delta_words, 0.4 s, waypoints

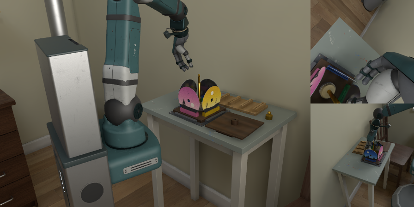R 116 360 1228, 44 85 -29, -34 45 83, 39, tips 15 20 124, 24 74 126, 6 74 125. Base. Camera 565, -2 39 92, 100 6 0

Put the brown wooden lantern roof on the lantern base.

R right 64 up 19 near 73 tipaway 8 cw 26 open 1t500499500i500500500m500500500 B500500500
